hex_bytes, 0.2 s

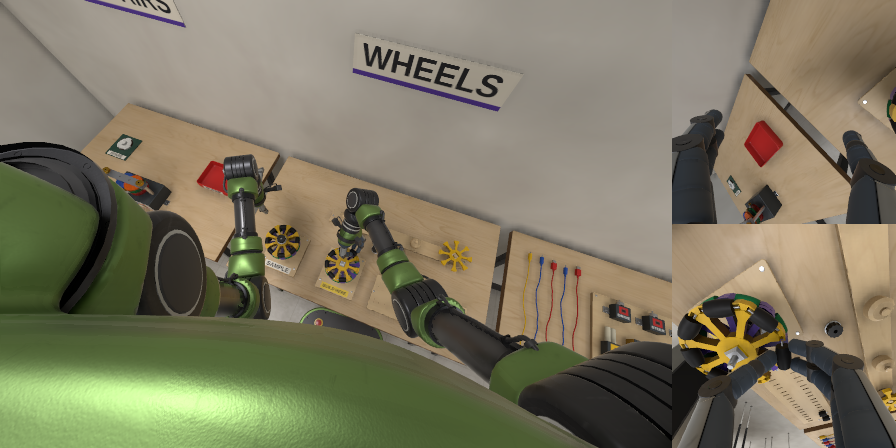R 62 907 295, 15 98 -14, 70 0 71, 12, tips 0 -16 145, 12 13 147, -12 13 147. L -263 817 488, -8 83 55, 12 56 -82, 126, tips 0 75 145, 12 -74 147, -12 -74 147. Base. Camera 1034, 0 92 40, 100 0 0

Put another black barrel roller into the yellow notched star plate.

80B80A823800800800FFF800800800800800800800800800800800800800800800000800800800800800800800800800800800800
